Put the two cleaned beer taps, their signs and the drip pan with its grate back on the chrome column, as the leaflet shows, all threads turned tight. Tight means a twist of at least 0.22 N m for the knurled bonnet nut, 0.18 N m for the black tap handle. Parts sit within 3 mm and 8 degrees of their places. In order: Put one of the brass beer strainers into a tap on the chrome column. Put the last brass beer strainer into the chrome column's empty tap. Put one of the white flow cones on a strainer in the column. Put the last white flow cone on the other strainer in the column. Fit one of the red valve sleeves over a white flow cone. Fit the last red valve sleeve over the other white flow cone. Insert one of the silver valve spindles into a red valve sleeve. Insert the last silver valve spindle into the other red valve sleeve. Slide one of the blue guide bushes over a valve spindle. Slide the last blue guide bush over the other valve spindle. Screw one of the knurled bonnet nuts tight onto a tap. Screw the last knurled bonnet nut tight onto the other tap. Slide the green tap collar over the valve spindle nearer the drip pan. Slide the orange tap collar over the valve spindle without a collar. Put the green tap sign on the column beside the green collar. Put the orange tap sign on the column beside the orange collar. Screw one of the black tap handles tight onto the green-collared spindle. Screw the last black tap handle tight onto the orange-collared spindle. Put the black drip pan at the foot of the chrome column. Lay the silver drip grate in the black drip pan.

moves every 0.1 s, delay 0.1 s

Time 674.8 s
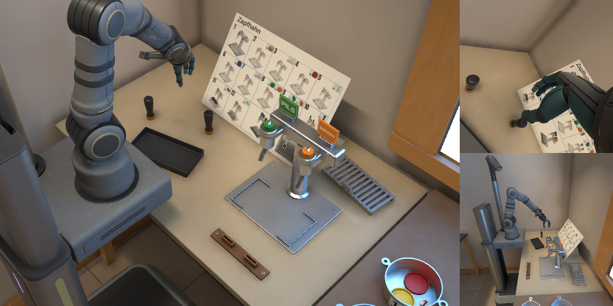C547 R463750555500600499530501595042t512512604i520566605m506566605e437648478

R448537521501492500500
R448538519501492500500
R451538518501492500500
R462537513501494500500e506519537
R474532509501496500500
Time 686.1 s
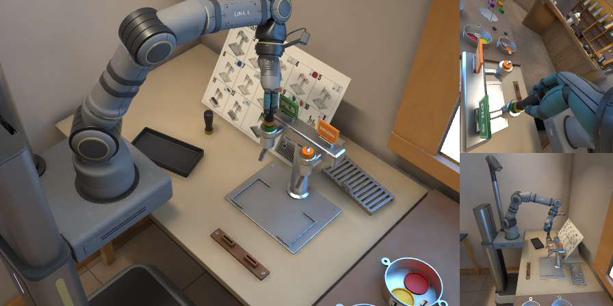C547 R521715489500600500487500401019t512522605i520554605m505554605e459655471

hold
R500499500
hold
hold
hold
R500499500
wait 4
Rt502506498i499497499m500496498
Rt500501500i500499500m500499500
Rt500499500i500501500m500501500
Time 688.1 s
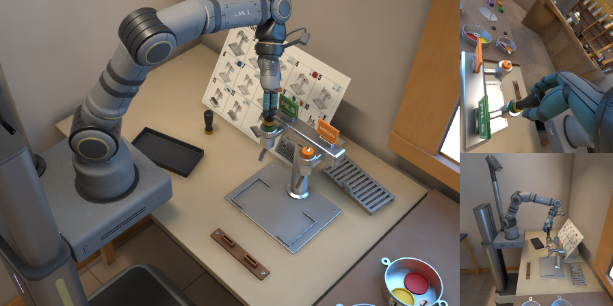C547 R521715489500600500487500401044t512511604i520567605m505567605e459655471

Rm500504500
hold
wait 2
R501495500
R501484501
R501478504
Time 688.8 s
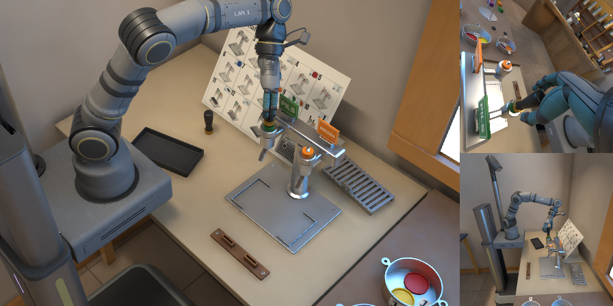C547 R521713489500600500487500401050t512508604i521570605m505571605e459655471

R500483509
R495492513500497500500
R487498514500492500500
R481500514500487500500
R482500517500484500500i499500500
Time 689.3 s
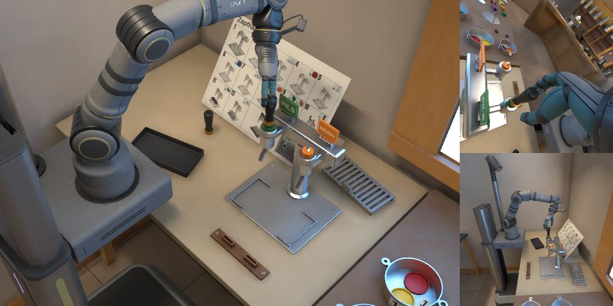C547 R518709493500600500494500400052t512508604i521573605m505571605e456653472

R491500520500483500500i499497500
R502500521500483500500i499496500
R513501517500483500500i500495500
R520501512500482500500i501494500
R524501505500482500500
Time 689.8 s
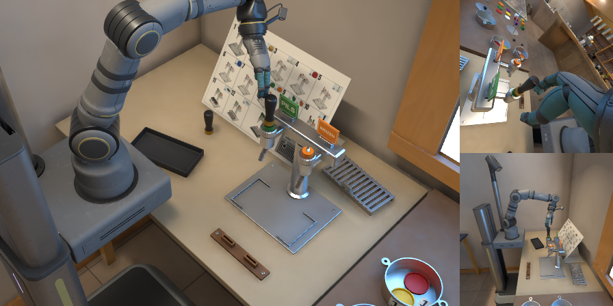C547 R518709501500600500519500402049t512508604i518568605m505570605e454653473

R522500496500482500500i502500500
R519502487501482500500i502502501
R511503478501482500500i501502500m502506501
R499503474501482500500m501509502
R487501474500482500500m500509502
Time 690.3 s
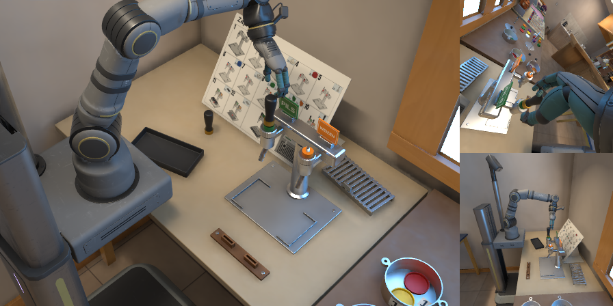C547 R524709497500600500544500410048t512508604i520570605m507567604e449650470

R479500477500483501500m499508501
R474500483500483500500
R475500490500483500500m499499500
R475500500500483500500m500497500
R480500509500483500500m500496500
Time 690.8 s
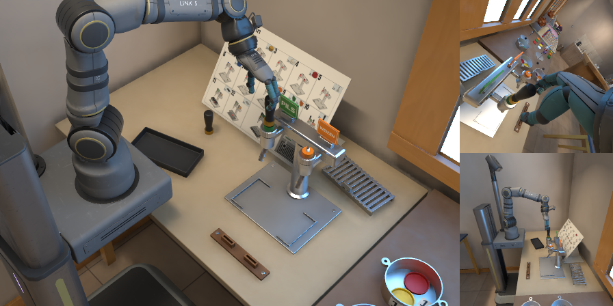C547 R514709490500600500566500425053t512508604i520573605m505573606e428646470

R489500517500483500500
R499500520500483500500i501495501
R508500522500483501500i502495501
R516500521500482501500
R520501512500482501500i502501500
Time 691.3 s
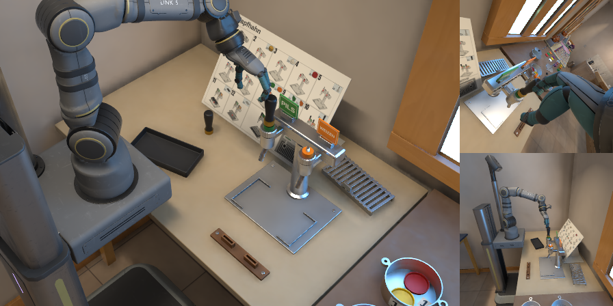C547 R512709497500600499582499443047t512508604i520569606m504567605e424646470

R523502503501482500500i500502499
R522503490501482500500i500502500m502507501
R516503479501482501500m501509501
R507501472500482501500i500501500m500508500
R499500469500483501500e477502500
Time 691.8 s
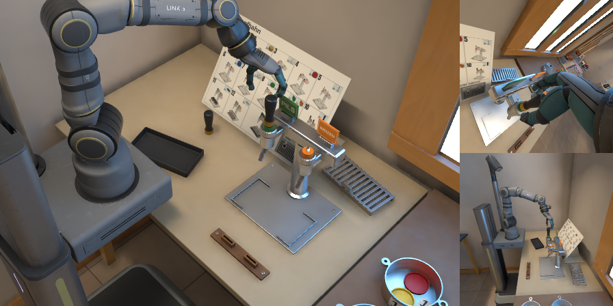C547 R519710494500600499594500467051t512508604i520571606m507573605e423646469

R492500470500484500500e473503499
R488500475500484499500m499498500
R482500484500483500500m499496500
R480500494500483500500i500497500
R481500505500482500500i500496500m500498500
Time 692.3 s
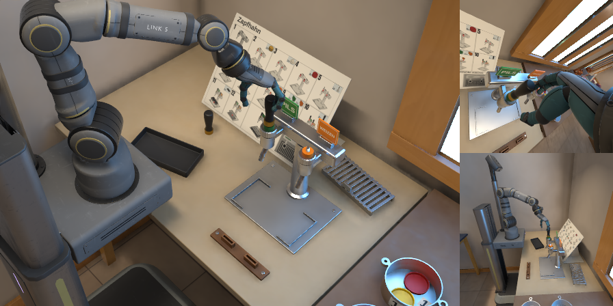C547 R513710484500600500600500491053t512508604i520575605m505571605e411648467

R486500514500482500500i500494500
R491500522500482501500i501494500
R499500525500482501500
R508501521499482501500i502500500
R516503515500482501500i501502501
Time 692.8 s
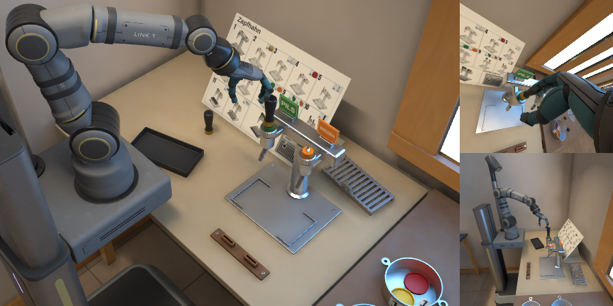C547 R509709490501600500599499516047t512508604i519568605m504565604e410648463

R523503507500482501500i501502500m502507501
R525503495500482501500i500502500m501509502
R524502483500483501500m500508502
R518501480500486500500m499505501
R510500486500491500500
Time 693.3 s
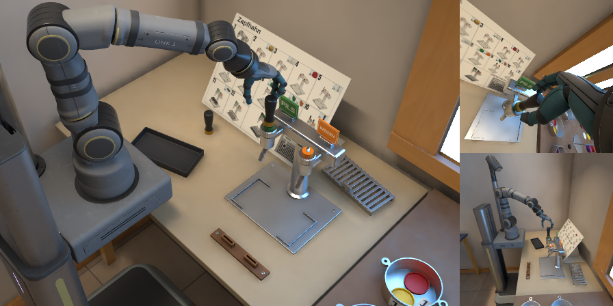C547 R518710488500600500591500541052t512508604i520570605m506574606e420647461

Rm499498499
Rm500497499
R501500500
hold
R502500496500497500500m500499500
R504500487500492500500
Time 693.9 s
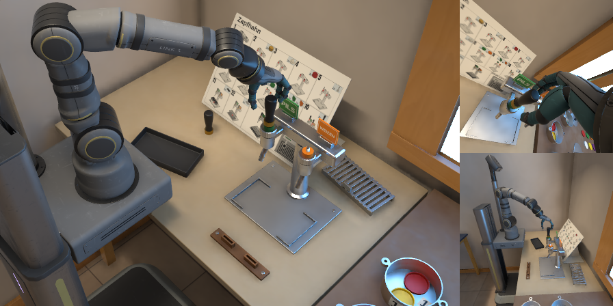C547 R519710487500600500590500544051t512508604i520571605m506571605e421647461

R503500479500487500500
R497500476500484500500
R489500481500483500500i500497500
R483500491500482500500
R480501501500482500500i500494500
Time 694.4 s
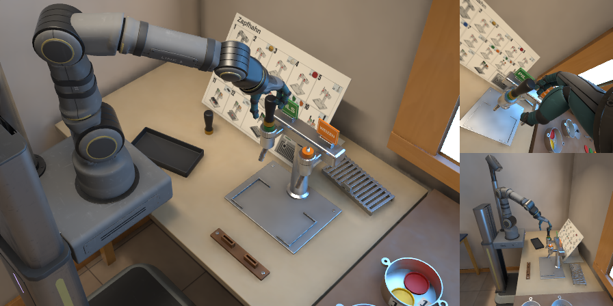C547 R518710479501600500579499561052t512508604i519575605m506571605e422647459

R480501511499482501500i502494500
R483501518499482501500i503497501
R492501521499482501500i502501500
R501502523500482501500i500502501
R513503521500482501500i500502500m502507502
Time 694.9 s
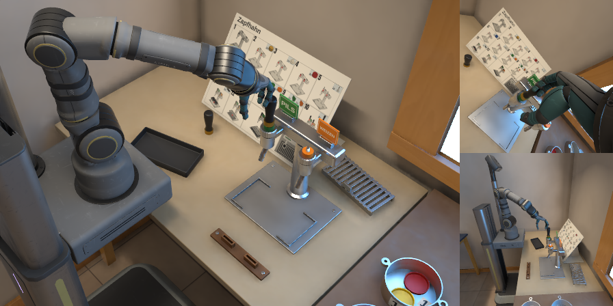C547 R511709483501600500561499579046t512508604i520568605m505565604e422647458

R522503513500482501500i500502500m501509502
R529502503499482500500m500509501
R530501493500483500500
R529501488500483500500m499503500
R523501483500483500500m499498500
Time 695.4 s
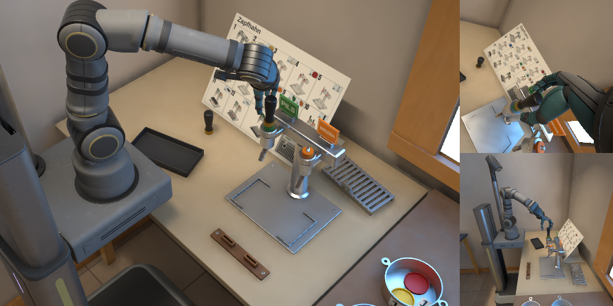C547 R521710486500600500539500592052t512508604i520571605m506574606e439647466

R515500479500483500500m500497500
R504500478500483500500m500496500
R493500481500483500500i499496500
R484500486500483500500i500493500
R477500491500482500500i501492500
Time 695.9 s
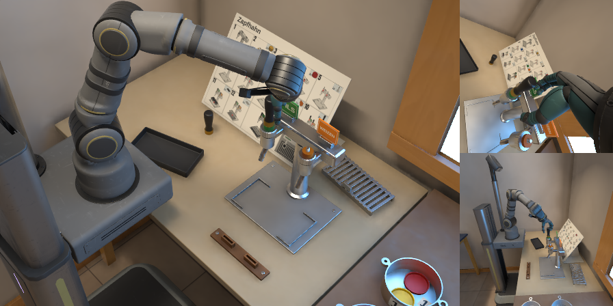C547 R525710478501600500515499599052t512508604i517574605m506571606e448650468

R474500499500482500500
R477500509499482500500i502500500
R484502520499482501500i501502501m501502500
R496502528499482501500i501503500m501504500
R509501529499483501500i500502500
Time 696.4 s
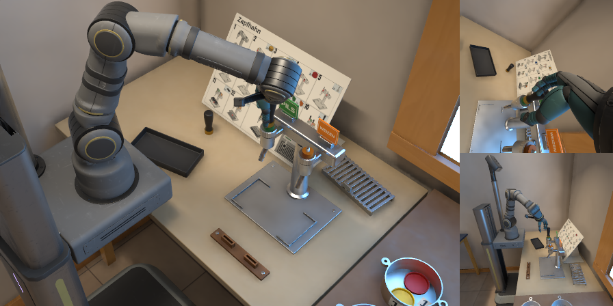C547 R516710479501600501488499599049t512508604i520569606m505570605e447650468

R521500524499483500500m500501500
R522501517500486500500t501506501i500495500m500495500
R512502513500491500500
R501502509i500495500m500495500
R496500506500499500500t500502500i500499500m500499500
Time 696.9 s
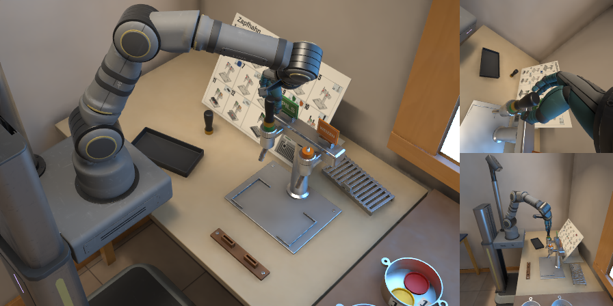C547 R522710488500600500468500595042t513512605i520566605m506567605e456654472

R497500502t500506499i500497500m500497499
Rt500500499i500499500m500499500
Rm500499500
Rt500498500
Rt500504500i500495500m500495500
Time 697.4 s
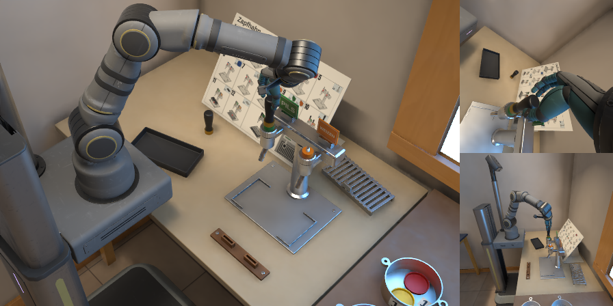C547 R521711489500600500468500595038t513514604i520564605m506565605e455653472

R501499500t500504501
Rt500504500i500495500m500495500
Rt500504500i500495500m500495500
Rt500504500i500495500m500495500
Rt500504500i500495500m500495500
